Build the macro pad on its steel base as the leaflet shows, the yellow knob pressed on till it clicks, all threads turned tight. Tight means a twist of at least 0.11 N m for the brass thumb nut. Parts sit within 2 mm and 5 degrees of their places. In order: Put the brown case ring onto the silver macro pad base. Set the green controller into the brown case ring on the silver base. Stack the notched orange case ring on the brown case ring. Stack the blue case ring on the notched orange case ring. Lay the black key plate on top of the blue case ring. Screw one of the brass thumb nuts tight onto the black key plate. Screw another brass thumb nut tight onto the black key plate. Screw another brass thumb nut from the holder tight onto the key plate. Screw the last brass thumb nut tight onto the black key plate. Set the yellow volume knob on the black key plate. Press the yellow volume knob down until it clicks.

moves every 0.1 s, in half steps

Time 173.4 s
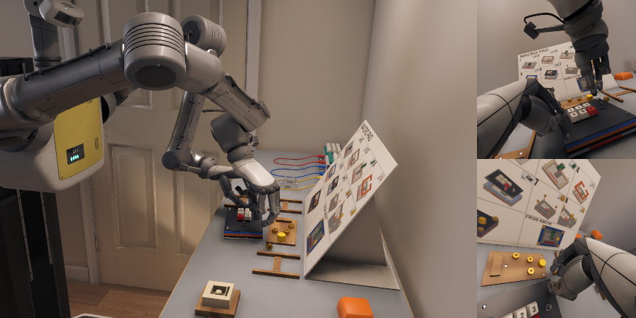C517 R517605464500600499571500430019t516533634i526568636m507568635r490544571e465508420 L509611494542579456412547500000t519451630i526438635m507438635r489456571e476502518

R500500500500460500500
R500500500501460502500
R500498500501460502500
R500500500500460500500
R500500500502460499500 Lm499501500
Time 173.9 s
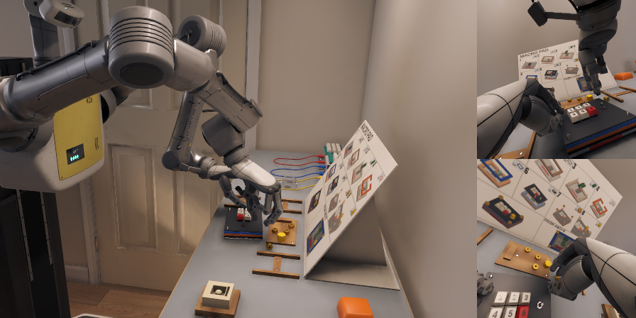C517 R517605464500600499591500459019t516533634i526568636m507568635r490544571e461506412 L509611494542579456412547500000t519451630i526438635m507438635r489456571e476502518

R500500500502460499500
R500500500500460500500e485496469
R500500500500460500500
R501498502500460500500
R500500500500460500500
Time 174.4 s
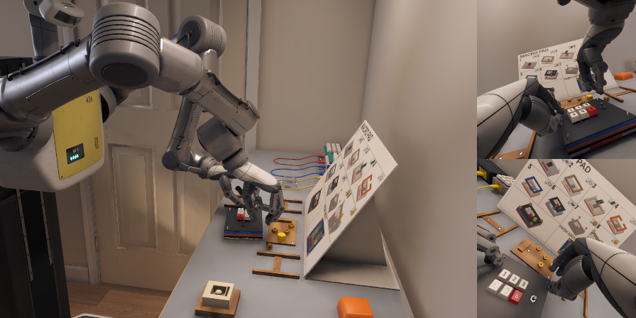C517 R517605464500600499600500494019t516533634i526568636m507568635r490544571e457505404 L509611494543579456412547500000t519451630i526438635m506438635r489456571e476502518

R500500500502462499500
R500500500503470501500
R500500500501480502500 Lm501500500
R501500502500490500500
hold
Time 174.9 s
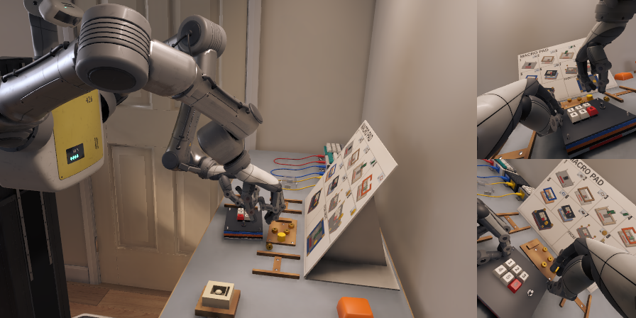C517 R517605464501600499599500514019t516533634i526568636m507568635r490544571e455506399 L509611494543579456412547500000t519451630i526438635m507438635r489456571e476502518

hold
hold
R498512501501500502500
R496522500
R496526502503500501500
R499522503 Lm499501500
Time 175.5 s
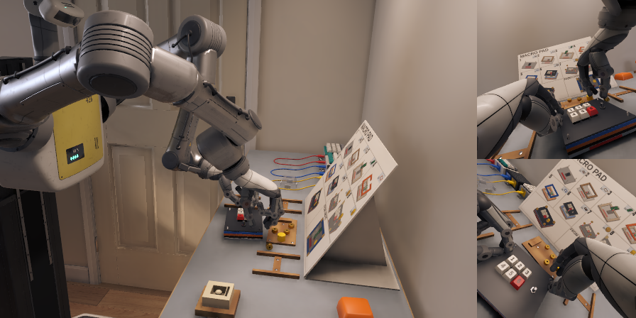C517 R516608464500600500599500514019t516533634i526568636m507568635r490544571e455508398 L509611494542579456412547500000t519451630i526438635m507438635r489456571e476502518

R501514502
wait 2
Rt500501500i500498500m500498500
Rt501505500i500494500m500495500
Rm500495500
Rt501504500i500494500m500495500
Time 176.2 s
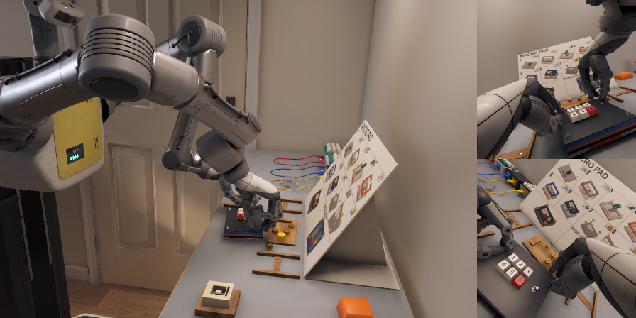C517 R516610464500600501599500514011t516537634i526564636m507564635r490544571e456510398 L509611494543579456412547500000t519451630i526438635m506438635r489456571e476502518

Rt501504500i500494500m500495500 Lm501500500
Ri500494500m500495500
Rt501504501i500494500m500495500
Rt501504501m500495500
R501500502498504501500t501505500
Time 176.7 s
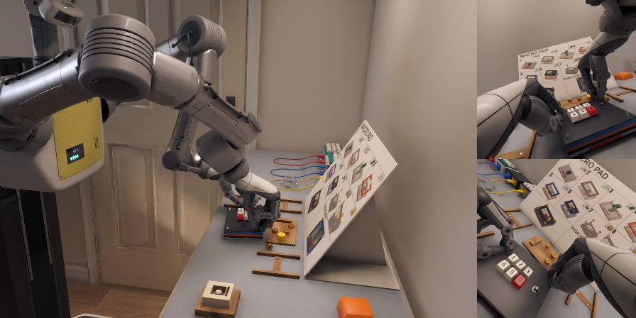C517 R516610464500600501599500514000t517542635i526556636m507556636r490544571e456510398 L509611494542579456412547500000t519451630i526438635m507438635r489456571e476502518

R501500502498524501500t501504499i499497499m500498499
R501500502500548500500t501506498m500497499r500500499e519498536
R500502504500580500500t501507497i499497498m500497498r500500497 Lm499501500
R500502504500604500500t500505498i499494498m500498499r500500497
R502500506500618500500t501507498i499495499m500497499r500500497e545514594
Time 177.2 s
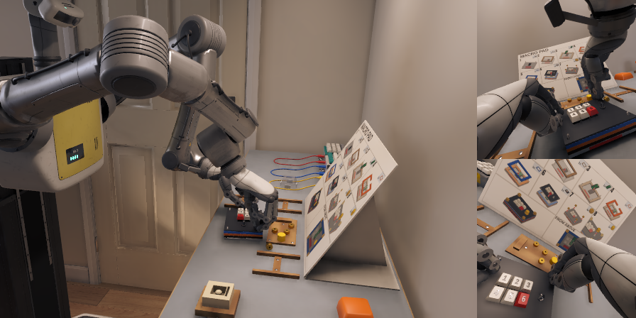C517 R516610464500600501593501464000t518545634i525553635m507554635r490544569e461510408 L509611494543579457412547500000t519451630i526438635m507438635r489456571e476502518

R502500504498620501500t500507498r500501498
R502500504498620501500t501507498
R502502504498620501500t501507498
R503502503498620501500i499495498
R503502503499620503500t500505498i499499499m499499499
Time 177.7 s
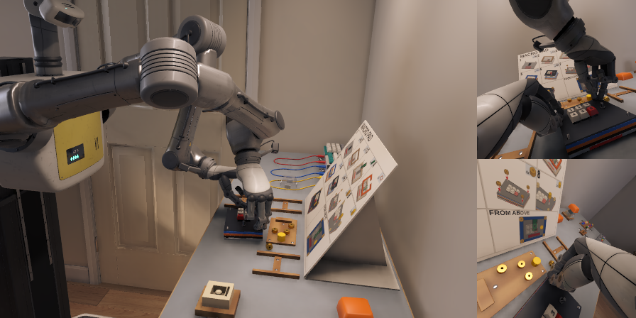C517 R517610465501600501515501401000t518545634i526553635m507553635r490545567e470519428 L509611494543579456412547500000t519451630i526438635m506438635r489456571e476502518

R503502501499620503500r500499501
R501502502498620501500t500503499i499500499m500500499
R500502500500618500500t500504499i499498499m500499499e513556523 Lm501500500
R502502499500614500500t500504499r500501499e507544512
R504502498500596500500t500504499
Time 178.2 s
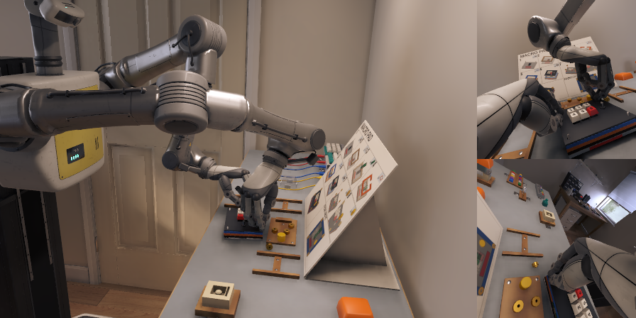C517 R517610465501600500422500437000t518545634i526555635m507554635r490544567e474532435 L509611494542579456412547500000t519451630i526438635m507438635r489456571e476502518

R504502498500568500500
R501502497502516499500t500500499i500501500m500502500
R500500500502466499500t499494500i500508501m500508501r500499503
R499500503500422500500t498489500i501512501m500512501r500499505 Lm499500500
R499500503500396500500i500510500
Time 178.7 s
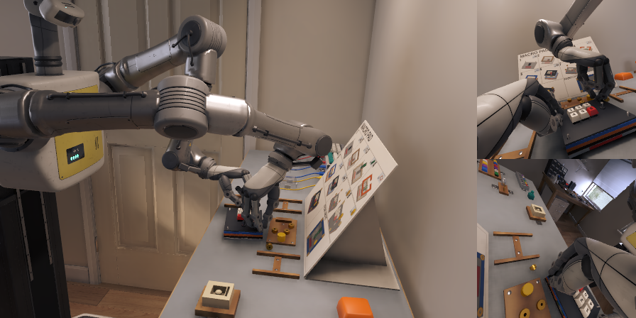C517 R517610465501600500421501438006t517540634i526562636m507561635r490544569e474533434 L509611494542579456412547500000t519451630i526438635m507438635r489456571e476502518

R498500501498384501500m500507500
R497500499498380501500e485432491
R497500499500380500500m500504501
R497500499500382500500
R499500498500382500500m501500500
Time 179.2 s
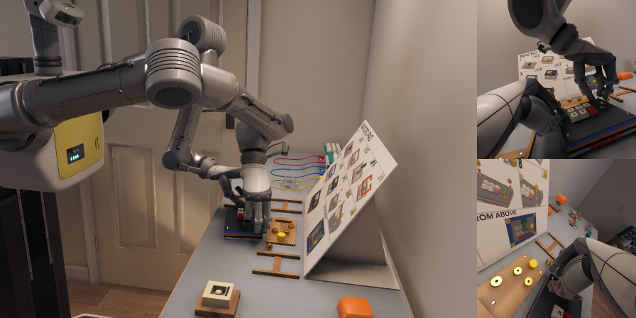C517 R517610464500600501514501401017t516535634i526567636m507569636r490544571e470516430 L509611494542579456412547500000t519451630i526438635m506438635r489456571e476502518

R500500500500384500500m500499500
R499500498500382500500
R499502498500382500500t500501500i500498500m500498500e464468422
R499502498500382500500t501504500i500495500m500495500
R501500497502388499500i500494500m500494500
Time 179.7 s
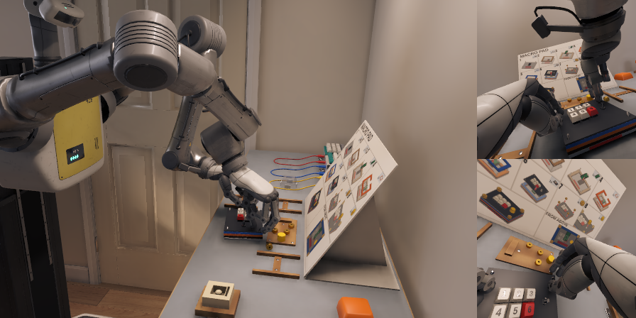C517 R516610464499600500588501453015t516535634i526566636m507567636r490544571e462507412 L509611494542579456412547500000t519451630i526438635m506438635r489456571e476502518

R502500495502408499500t500503501i500494500m500494500
R503500497502436499500t500503501i500494500m500500499 Lm501500500
R503502501502486499500t501504500i500494500
R503502501503536501500t501506500i500495500m500502500e514502524 Lm501500501
R502502504501578502500i499498499
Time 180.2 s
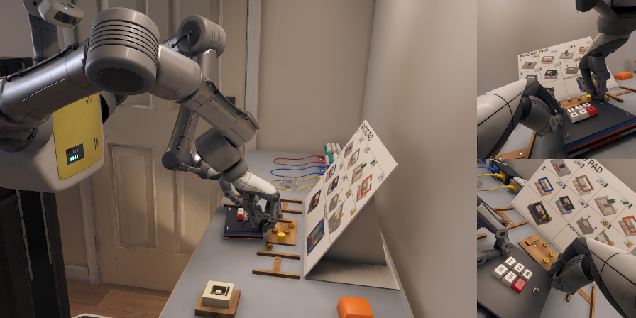C517 R516610464500600500600500498002t517542635i526556636m507564635r490544571e458507403 L509611494542579457412547500000t519451630i526438635m507438635r489456571e476502519

R502502504500606500500t501509497i498495498m500495499r500500499
R502502504500618500500t502517493i497491496m499490496r500500497e545518594
R503502503498622501500t501515493
R505502502498622501500t500507497i499496499m500498499r500500497 Lm499500500
R503504503498622501500t500502499i500497499m500502501r500500497
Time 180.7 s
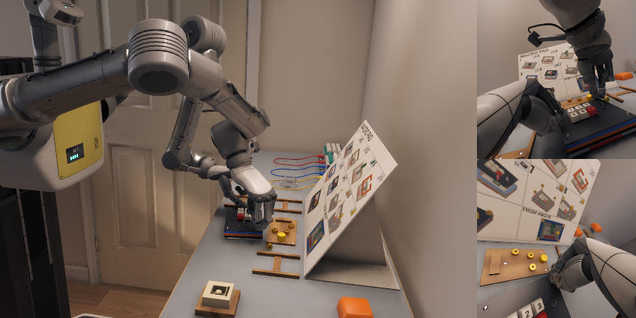C517 R516610464500600502555501416000t518548633i525554635m506556633r490544568e467511423 L509611494543579456412547500000t519451630i526438635m507438635r489456571e476502518

R503504501498622501500t500503500r500501498
R503502501498622501500t500503500m500501501
R503502501498622501500t500504499
R503502501501620502500t500505498
R500504500501620502500t500505498m500499500
